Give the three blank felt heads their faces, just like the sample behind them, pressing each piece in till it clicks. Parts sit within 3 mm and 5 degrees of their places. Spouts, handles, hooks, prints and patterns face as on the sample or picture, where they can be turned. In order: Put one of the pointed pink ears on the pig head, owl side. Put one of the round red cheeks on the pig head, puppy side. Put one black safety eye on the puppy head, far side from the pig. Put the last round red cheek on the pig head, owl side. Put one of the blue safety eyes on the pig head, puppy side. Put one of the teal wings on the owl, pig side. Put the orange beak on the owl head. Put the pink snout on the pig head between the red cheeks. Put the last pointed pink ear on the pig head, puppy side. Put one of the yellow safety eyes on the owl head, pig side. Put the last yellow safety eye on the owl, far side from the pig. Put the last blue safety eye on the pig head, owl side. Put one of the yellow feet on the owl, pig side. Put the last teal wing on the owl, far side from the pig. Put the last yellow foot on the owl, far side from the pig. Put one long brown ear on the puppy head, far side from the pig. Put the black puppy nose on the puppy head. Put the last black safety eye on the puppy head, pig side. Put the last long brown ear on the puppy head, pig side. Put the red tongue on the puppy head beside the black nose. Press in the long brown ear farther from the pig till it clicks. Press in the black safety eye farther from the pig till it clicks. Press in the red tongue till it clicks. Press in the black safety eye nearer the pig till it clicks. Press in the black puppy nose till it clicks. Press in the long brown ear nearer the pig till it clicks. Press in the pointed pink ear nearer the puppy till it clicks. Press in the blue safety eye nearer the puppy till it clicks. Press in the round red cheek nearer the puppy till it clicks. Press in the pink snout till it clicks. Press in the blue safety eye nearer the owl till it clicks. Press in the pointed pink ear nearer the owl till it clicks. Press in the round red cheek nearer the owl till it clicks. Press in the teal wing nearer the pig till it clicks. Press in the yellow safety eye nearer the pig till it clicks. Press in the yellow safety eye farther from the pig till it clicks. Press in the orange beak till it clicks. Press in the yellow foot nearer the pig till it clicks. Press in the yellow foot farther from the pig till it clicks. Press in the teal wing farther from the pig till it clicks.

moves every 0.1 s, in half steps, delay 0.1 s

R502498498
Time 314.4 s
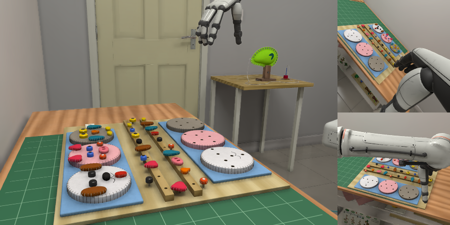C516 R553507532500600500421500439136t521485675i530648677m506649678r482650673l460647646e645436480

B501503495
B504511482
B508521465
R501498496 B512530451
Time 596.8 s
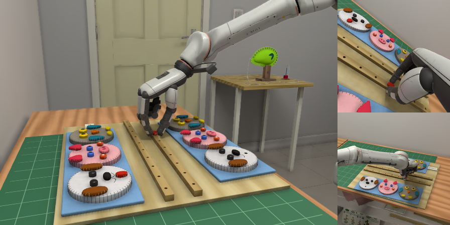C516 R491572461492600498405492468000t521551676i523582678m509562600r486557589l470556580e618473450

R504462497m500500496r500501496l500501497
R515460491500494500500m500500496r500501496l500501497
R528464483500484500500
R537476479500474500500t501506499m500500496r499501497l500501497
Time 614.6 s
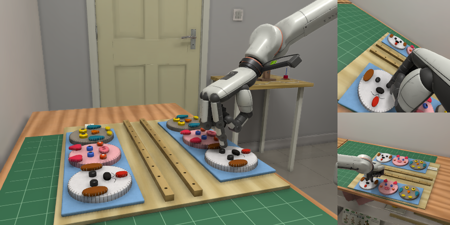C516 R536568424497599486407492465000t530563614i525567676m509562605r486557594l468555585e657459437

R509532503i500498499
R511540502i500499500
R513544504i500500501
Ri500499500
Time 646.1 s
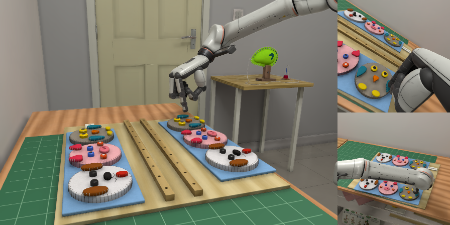C516 R516565501497599486407492465000t530563614i524568677m509562605r486557594l468555585e624474466

R500520502
R504524501
R508528501
R511538502i500501500
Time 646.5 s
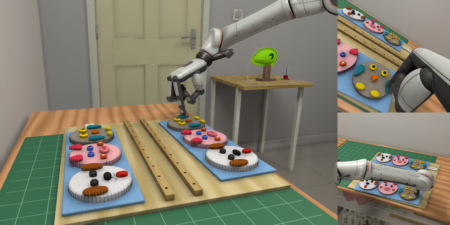C516 R514568501496599486407491465000t530563614i525567677m509562605r486557594l468555585e623475467

R511544502
R511546502
Ri500499500
Ri500500501
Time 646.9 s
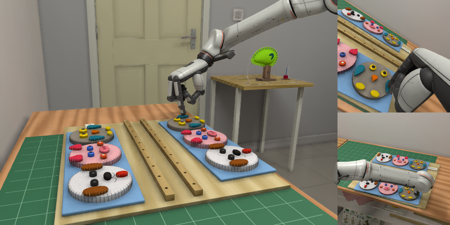C516 R514568501494599485407489466000t530563614i525568676m509562605r486557594l468555585e623475467

Ri500499500
R508544501i499502500
R506532501
R504520499i499503501
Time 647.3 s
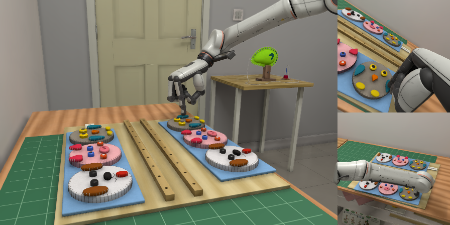C516 R515568501494599485407489466000t530562614i525566676m509562605r486557594l468555585e623475467

R502502500i499504501
R500484498
R499458494i499502501
R500438488
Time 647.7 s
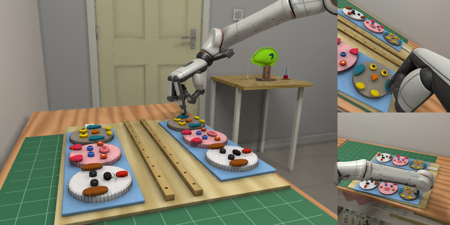C516 R514566501496599485407492466000t530562614i525566676m509562605r486557594l468555585e624474466

R499436480i500502501
R496442474
R496458478i500499500
R499476484
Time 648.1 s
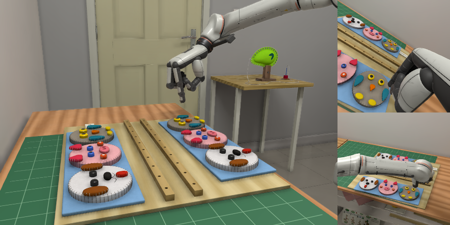C516 R514553497496599486407492466000t530563614i525568677m509562605r486557594l468555585e626471463

R501488492
hold
hold
hold
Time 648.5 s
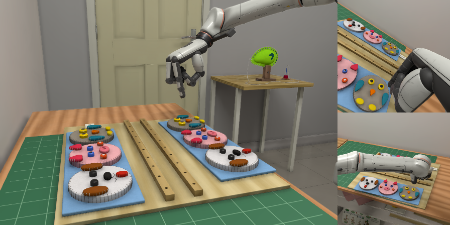C516 R513551496497599486407492465000t530563614i524568677m509562605r486557594l468555585e627471462

hold
Rt500500511i499512503m500500506r500500501
Rt497489541i499529506m499506530r500497518l501497508
Rt494455561i501558504m497537561r498514555l501500537
Rt493429549i504565498m497572564r497566576l496535565
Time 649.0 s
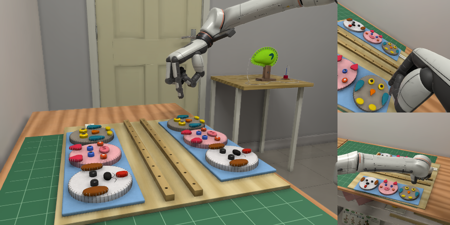C516 R513551496497599486407492465000t528559640i523588682m508563624r486554604l469553589e627471462

Rt495437522i506547495m498577540r497590558l490577557
Rt498463501i505526494m500546511r499578523l491588524
Rt499485497m500523500r500530501l498553499
Ri501504499m500510500r500512498l501521493
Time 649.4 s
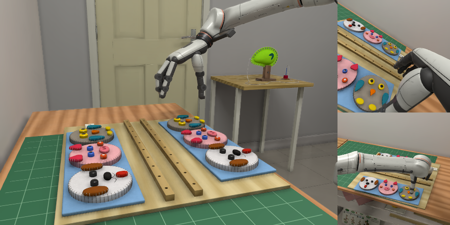C516 R513551496497599486407492465129t522491677i529644678m505639678r482637675l460622655e627471462

Rr500505499l500509495
hold
Rt500499500
hold
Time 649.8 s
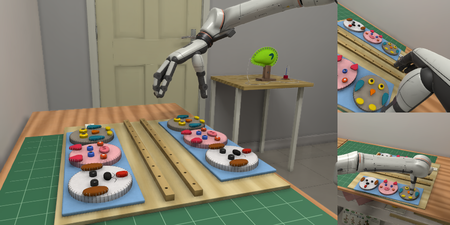C516 R513551496497599486407492465136t521485675i530649677m505649678r482649673l461643648e627471462

hold
hold
hold
hold
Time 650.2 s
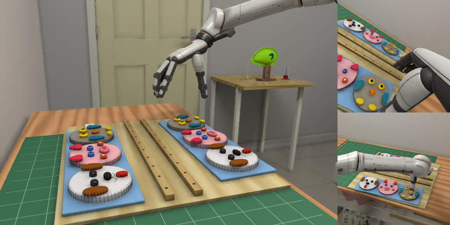C516 R513551496497599486407492465136t521484675i530649677m505649678r482649673l461643648e627471462

hold
hold
hold
hold
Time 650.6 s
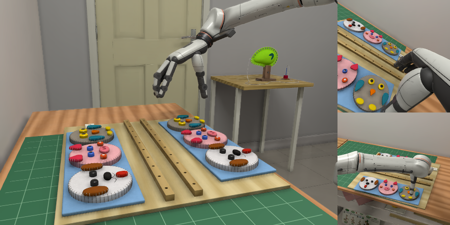C516 R513551496497599486407492465136t521484675i530649677m505649678r482649673l461643648e627471462

hold
hold
hold
hold
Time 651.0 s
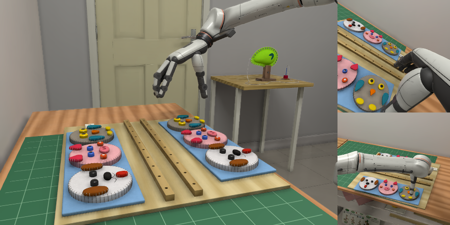C516 R513551496497599486407492465136t521484675i530649677m505649678r482649673l461643648e627471462

done
